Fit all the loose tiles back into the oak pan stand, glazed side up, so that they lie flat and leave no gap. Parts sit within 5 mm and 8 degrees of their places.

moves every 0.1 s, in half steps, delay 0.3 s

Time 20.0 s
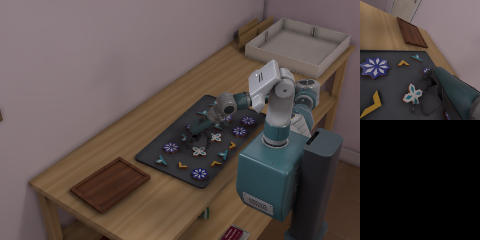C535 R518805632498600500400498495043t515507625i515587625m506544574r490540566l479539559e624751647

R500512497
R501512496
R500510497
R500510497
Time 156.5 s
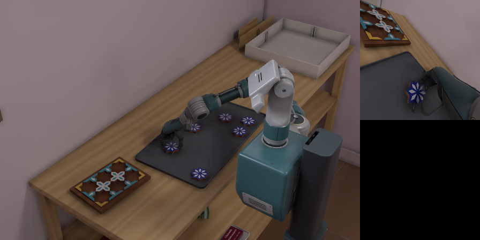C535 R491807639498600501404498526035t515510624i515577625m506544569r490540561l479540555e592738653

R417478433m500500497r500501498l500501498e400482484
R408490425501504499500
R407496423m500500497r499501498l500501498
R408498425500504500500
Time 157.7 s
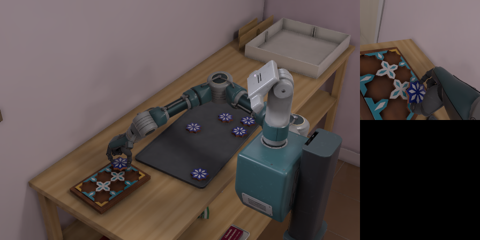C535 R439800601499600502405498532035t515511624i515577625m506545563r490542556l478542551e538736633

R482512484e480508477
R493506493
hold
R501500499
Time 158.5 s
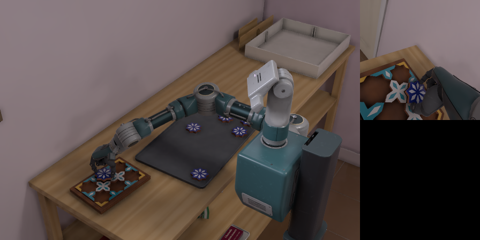C535 R427803592498600502406497534035t515511624i515577625m506545563r490542556l478542551e525740620

R503498500
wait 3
R499502499
R496506499499502499500
R497508497
R500506497
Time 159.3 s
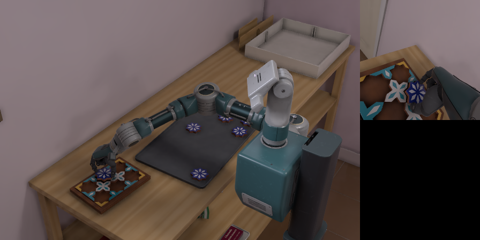C535 R428803592498600502406497534035t515511624i515577625m506545563r490542556l478542551e525740620

hold
R501500499
R501500499
hold
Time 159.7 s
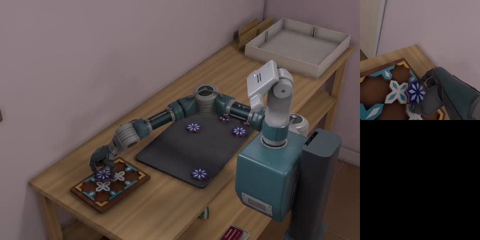C535 R427805592499600501406498534035t515511624i515577625m506545563r490542556l478542551e525741619

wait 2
Rt501506500i500494500
Rt500501500i500499500
Rt500499500i500501500
Rt500498500i501501500
Rt500498500i500502500
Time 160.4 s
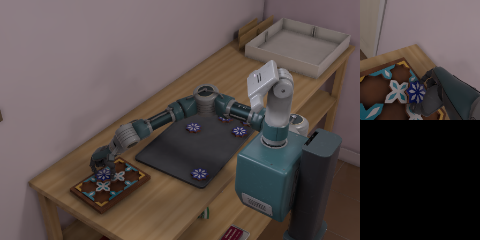C535 R427805592498600501406498534036t515510624i515578625m506545563r490542556l478542551e525741619

Rt500497500i500503500
Rt500494500i500509500m500499504r500500503l500498503
Rt500497500i500508500m500499506r500499504l500499503
Rr500498507l501498506
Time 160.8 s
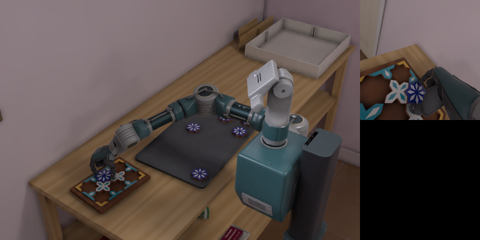C535 R427805592498600501406498534039t515508624i515580625m506545563r490542556l478542551e525741619

Rm500500506l500499504
Rm500500506r500500504l500500503
Rr500500502l500500502
Rm500500503r500500502
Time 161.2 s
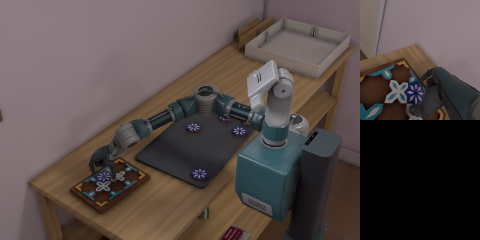C535 R427805592498600501406498534046t515504624i515588625m506544568r490541561l478540555e525741619

hold
Rr500500502l501500501
R501492499
R503480500
R516472513500498500500l500499501
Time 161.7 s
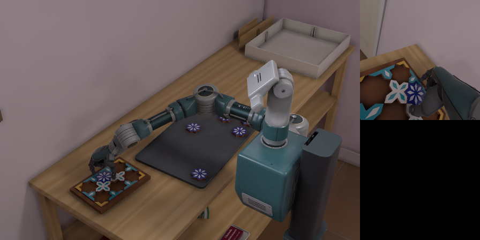C535 R427805592498600501406498534046t515505624i515588625m506544574r490541565l478540558e525741619

R538478533
R561486555500496500500e552482561
R576492571500494500500
R585496580500494500500
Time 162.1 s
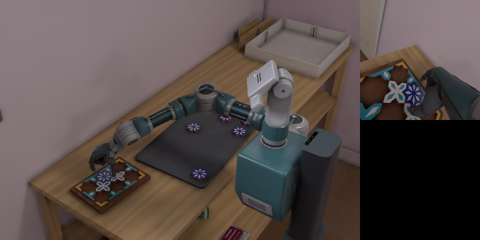C535 R429801594498600501406498534046t515505624i515588625m506544574r490541566l479539559e529739624

R587498582500494500500
R586498581501494499500e596494563
R587500580500494497500e593488551
R586500578
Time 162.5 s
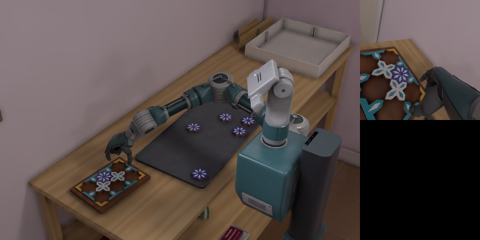C535 R446800610498600501405498530046t515505624i515588625m506544574r490541566l479539560e547737640

R587500580500496500500
R586498581500494500500
R585500580500494500500e599498523
R585500580501494499500e598498516
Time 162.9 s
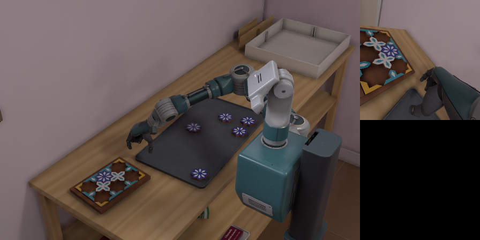C535 R465800627498600501404498527046t515505624i515588625m506544574r490541566l479539560e569736650

R586498581501494499500e596498509
R587500580499494499500
R586498581
R586500581500496500500
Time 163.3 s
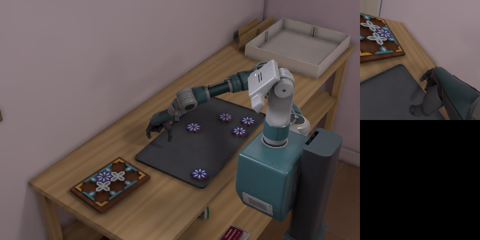C535 R481800643498600501403498523046t515505624i515588625m506544574r490541566l479539560e586735653

R585504580501494499500
R577508572501494499500
R562514557500496500500e545504489
R544520538
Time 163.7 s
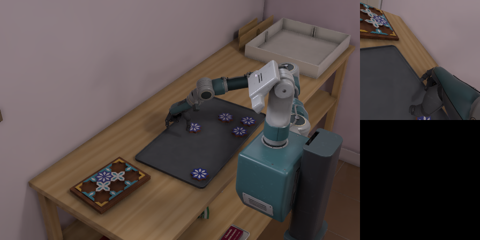C535 R503800663498600501402498518046t515505624i515588625m506544574r490541566l479539560e610738652

R523518520
R510516507501498499500
hold
hold
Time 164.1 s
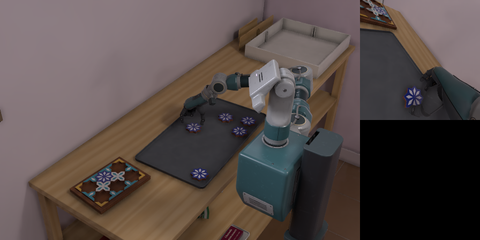C535 R515804674498600500401498516046t515505624i515588625m506544574r490541566l479539560e617739650

hold
hold
hold
hold
R500498494
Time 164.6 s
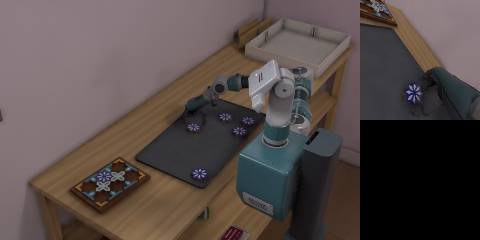C535 R516805675498600501401498515046t515505624i515588625m506544574r490541566l479539560e617739650

hold
R500498497
hold
R500500497
R501514499
R503526500500502500500
R503524497
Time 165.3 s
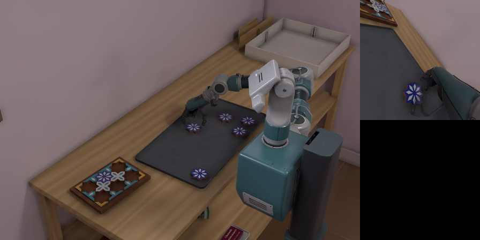C535 R515805675498600501401498515046t515505624i515588625m506544574r490541566l479539560e617739650

R501512496
R501506496
hold
hold
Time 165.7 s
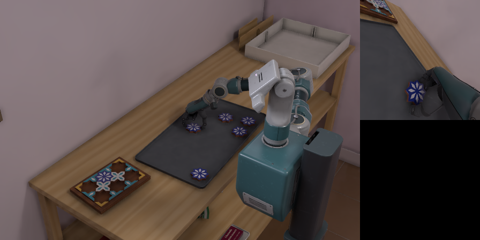C535 R516810675498600501401498516046t515505624i515588625m506544574r490541566l479539560e617740650

hold
Rt500504500i500495500
hold
Rt500504500i500495500
Rt500504500i500495500
Rt500504500i500495500
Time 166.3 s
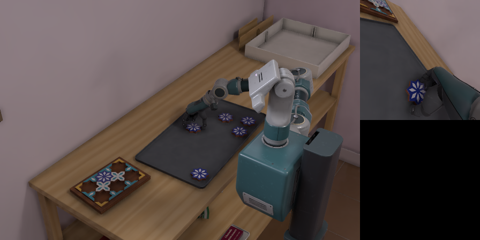C535 R516810675498600501401498516042t515507624i515585625m506544574r490541566l479539560e617740650

R500498497i500495500
Rt500504500i500499500
Rt500503500i500497500r500500499
Rt501507499i501492499m500500498r500500497l500500498
Rt501511499i501488498m500500497l501500497
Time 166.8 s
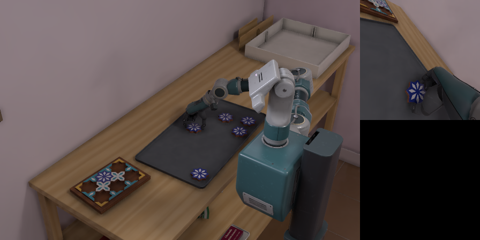C535 R516810675498600501401498516036t515511625i515581626m506544574r490541566l479539560e616740650

R500490497i501488499m500500497r500500497
R500476497t501513499i501488499m500500497r500500497l501501497
R489462486m500500497r500500497
R472452469500502500500m500500497r500500497l501501498
R449456446m500500497r500500497l500500498
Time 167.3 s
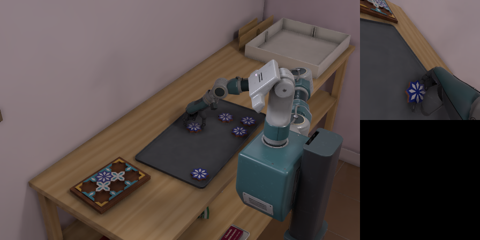C535 R516809675498600501401498516034t515511624i515579625m506544571r490541563l479539557e617740650

R427472423500504500500e446484511
R414486411500504500500t500512499m500500497r500501497l500500498e428484512
R411494408500504500500e414486510
R411498408500504500500m500500497l500501498
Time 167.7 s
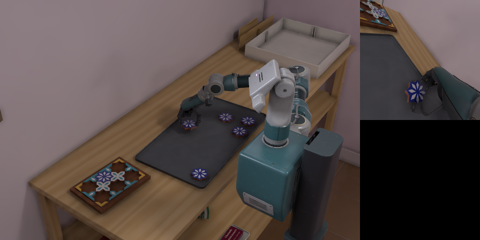C535 R508801667498600501402498517034t515512624i515579625m506544567r490541559l479540554e614738651

R411500408500504500500
R411498408501506501500m500501498r499501499
R414500408501506501500
R414498408500504500500e395500480
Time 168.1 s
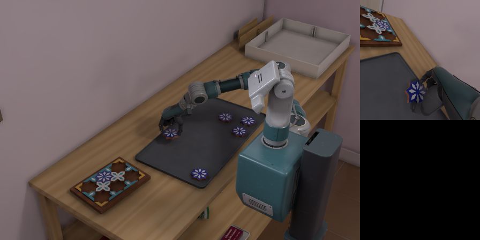C535 R485800646499600501402499521034t515512624i515579625m506544564r490541557l479541552e590735653

R413498409500504500500e391494470
R410498409501504501500e391500461
R411498408501506501500e394504453
R413496409e398508446
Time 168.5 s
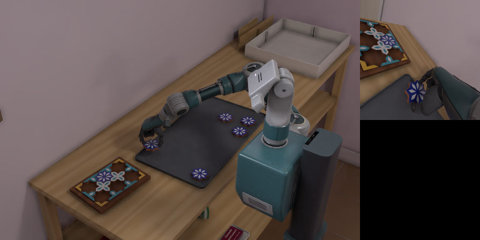C535 R466800627499600501403499525035t515512624i515579625m506545563r490542556l478541551e567735649

R413498409499504501500e401506437
R413500409499506501500e401506426
R411500408501506501500
R411500408501504501500
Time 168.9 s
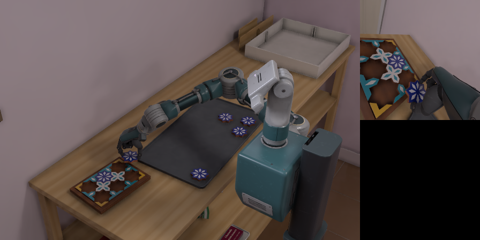C535 R446800608498600501404498528035t515512624i515579625m506545563r490542556l478541551e544736638

R413498409501504501500
R421502418501504501500
R435508432
R456512453500502503500e465550433
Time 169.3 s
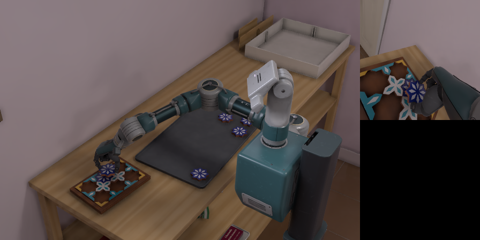C535 R429800592499600501405498531035t515512624i515579625m506545563r490542556l478541551e529738624

R476514473t502512499r500501499l500501499e482548459
R490514490501502501500
hold
hold
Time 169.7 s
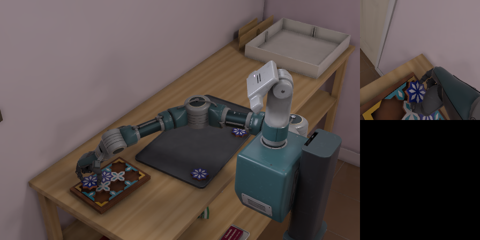C535 R416802578499600501406498533035t515512624i515579625m506545563r490542556l478541551e516747603

hold
hold
hold
hold
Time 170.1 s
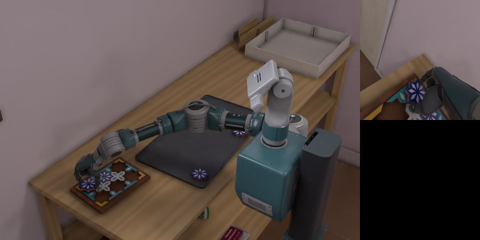C535 R415803578498600502406498533035t516512624i515578625m506545563r490543556l478542550e516747602

R503498500
hold
hold
R503500500
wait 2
R500502500
R499506501499498501500
R500506500
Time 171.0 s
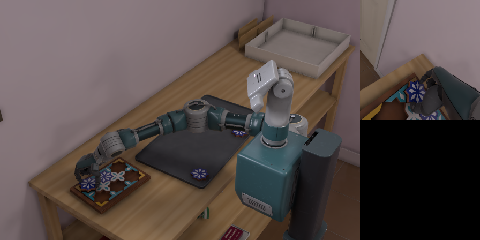C535 R415803578498600502406497533035t516512624i515578625m506545563r490543556l478542550e516747603

R503504500t500512499
R503502500
R501502499
hold
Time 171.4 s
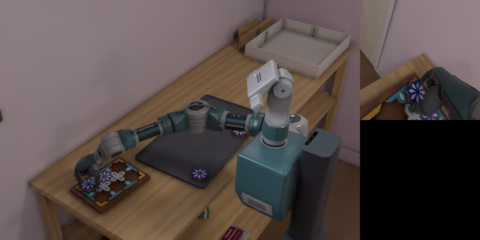C535 R415805579498600501405497533035t516512624i515578625m506545563r490543556l478542550e516748603

hold
hold
Rt500506500i500494500
Rt501500500i500499500
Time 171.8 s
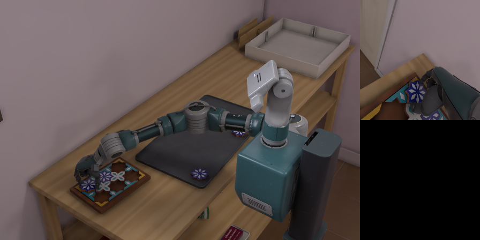C535 R415805579497600501406497533035t515512624i515578625m506545563r490543556l478542550e516748603

Rt500499500i500501500
Rt500498500i500502500
Ri500502500
Rt500497500i500503500m500500501
Rt500494500i500508500m500499505r500499502l500499501
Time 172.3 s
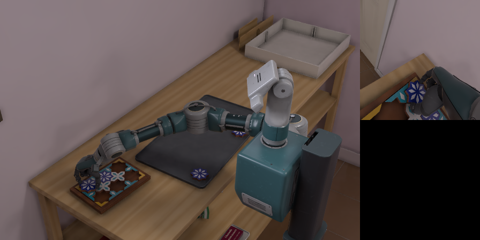C535 R415805579497600501406497533037t516510624i515580626m506545563r490543556l478542550e516748603

Rt500496500m500500506r500498506l501498505
Rm500500506r500498505l501497505
Rm500500506r500497505l501499506
Rm500499505r500499505
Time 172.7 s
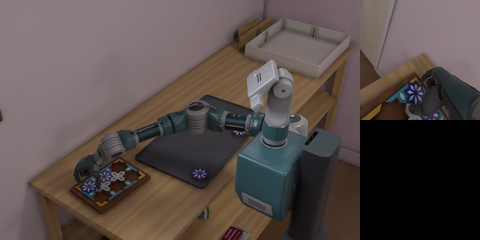C535 R415805579497600501406497533043t516506624i515586626m506544566r490542557l478541551e516748603

Rl500500503
Rm500500502r500501503
Rl500500501
Rl500500501
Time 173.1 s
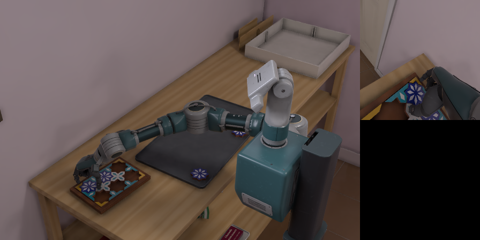C535 R415805579497600501406497533046t516505624i515589626m506544573r490539564l479540558e516748603

R503492500
R506478500
R523472511501496501500
R549476527500492500500l501500500
R576484548500488500500e556488596
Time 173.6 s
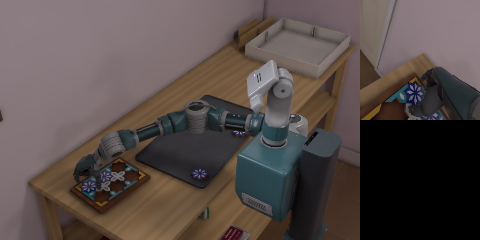C535 R415803579497600501406497533046t516505624i515589626m506544574r490540566l478539559e516747604

R599490560500482500500e577490612
R611496567499480499500e591492612
R614500567500480497500e601494602
R614502567500478497500e606496590
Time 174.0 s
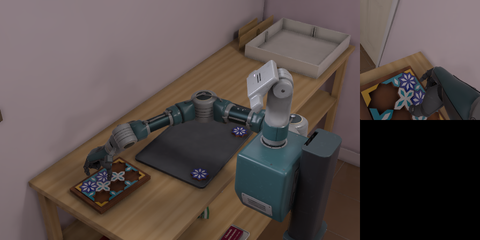C535 R430800588496600502403496524046t516505624i515589626m506544574r490540566l479539559e528745622

R613500566500478497500e611496578
R613500566499480499500e617500567
R613500566500480500500e624496557
R613500566501478499500
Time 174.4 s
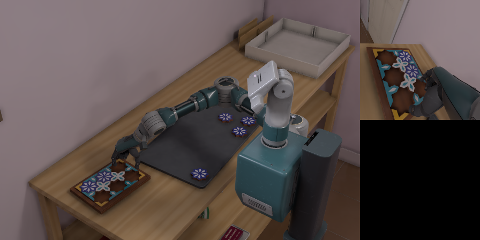C535 R454800602497600501400497509046t516505624i515589626m506544574r490540566l479539559e551743642

R611500567500478497500
R611500567499480499500
R611500567499480499500
R611500567501480499500
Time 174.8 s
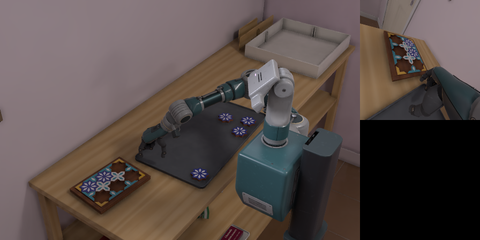C535 R479800616497600501400497494046t516505624i515589626m506544574r490540566l479539559e579743652

R611500567501480499500
R611500567499478499500
R611500567499478499500
R611500567500480497500
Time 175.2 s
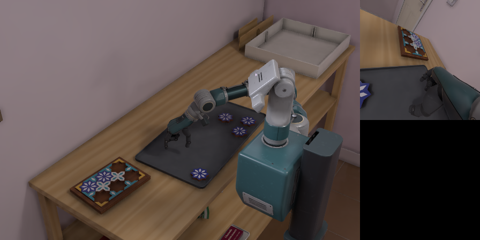C535 R500800629497600501402497481046t516505624i515589626m506544574r490540566l479539559e600742653

R611498567501480499500
R611500567500480500500
R610500568499480499500
R610502568500480497500
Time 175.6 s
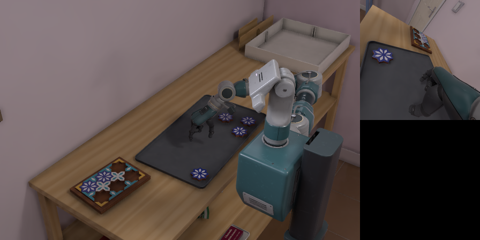C535 R527800645498600500407498464046t516505624i515589626m506544574r490540566l479539559e630742645

R611502567500480497500
R602508560499482499500
R582516548500484500500
R555520533501488499500e509504494
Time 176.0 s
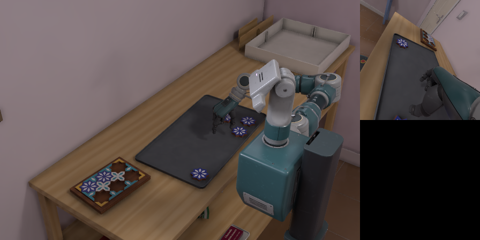C535 R552800659498600499413498451046t516505624i515589626m506544574r490540566l479539559e643740638

R531520517e501506499
R514514506e497504503
R506506500e497500503
Re497502503
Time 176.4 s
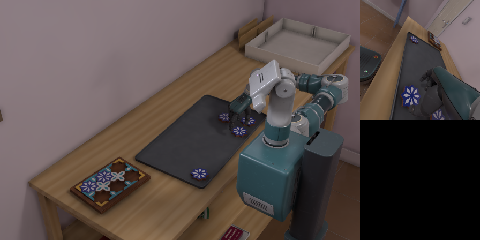C535 R565804667498600499417498444046t516505624i515589626m506544574r490540566l479539559e646740635

hold
hold
hold
hold
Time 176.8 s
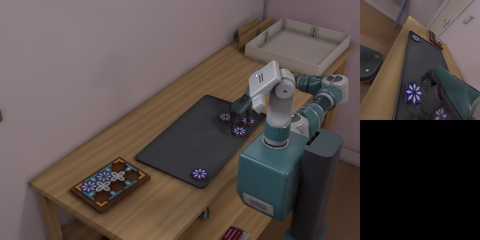C535 R565805667498600499417498444046t516505624i515589626m506544574r490540566l479539559e646740635

R499498496
hold
R499498496500498500500
hold
R500498497500500500500
R501502499
R501516499
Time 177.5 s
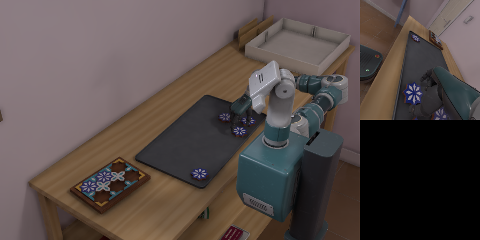C535 R565805667498600499418498443046t516505624i515589626m506544574r490540566l479539559e646740635

R501528499500498500500
R501524499
R500514497
hold
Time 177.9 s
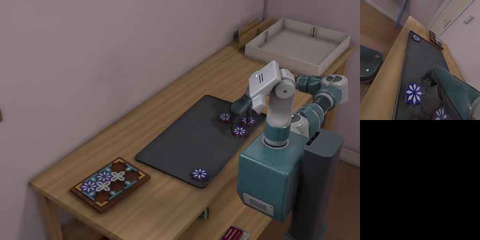C535 R565807667498600499418498443046t516505624i515589626m506544574r490540566l479539559e645740636

hold
hold
Rt500502500i500499500
Rt500505500i500496500
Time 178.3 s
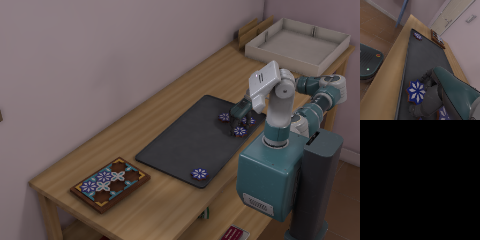C535 R565810667498600499418498443046t516505624i515589626m506544574r490540566l479539559e645741636

hold
Rt500504500i500496500
Rt500504500i500496500
R500500497i500496500
Rt500504500i500496500
Ri500496500
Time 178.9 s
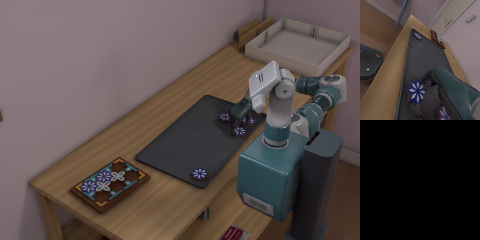C535 R565810667498600499418498443040t516509624i515585626m506544574r490540566l479539559e645740636

Rt500502500i500497500
Rt500506499i501493499m500500498r500500498l500500498
Rt500511499i501489499m500500497r500500497
Rm500500497l501500497
R500496497t500513499i500488499m500500497r500500497
R500484497m500500497r500500497l501501498
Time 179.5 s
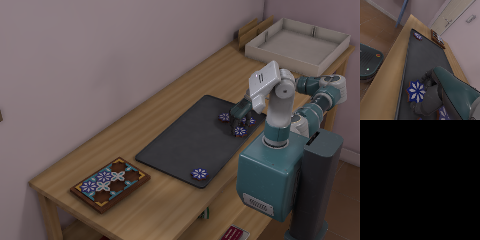C535 R565810667498600499418498443034t516512624i515580625m506544573r490540565l479539558e645741636

R497468494m500500497l500500498
R479456482501504499500m500500497r500500497l500500498
R456454464501510499500
R430466446500516500500m500500497r500501497l500501498
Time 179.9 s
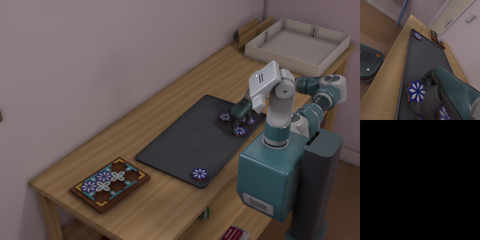C535 R565808667498600499418498443033t515513624i515580625m506544569r490540561l479540556e645740636

R410480432499520501500
R401492423500522500500m500500497r500501498l500501498
R400496422500524500500
R400498422499524501500
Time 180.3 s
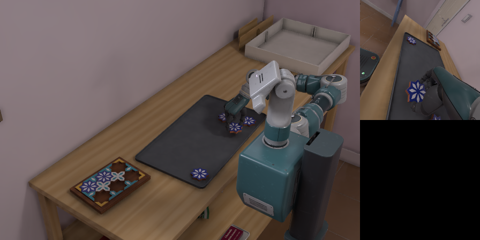C535 R556801661499600500414499448033t515513624i515580625m506544567r490540559l479540554e645740636

R400496422500522503500m500501498r499501499l500501499
R398498423501522501500e426510536
R400498422500522500500
R401498423500524500500r500502499
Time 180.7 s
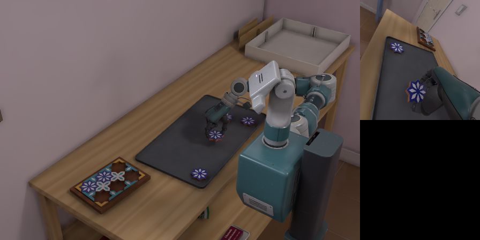C535 R531800643499600499406499465033t515513624i515580625m506544564r490541557l479541552e631744644

R401498423501524501500
R400498422500524503500
R400498422499524501500e374514509
R400500425500522500500e366512498
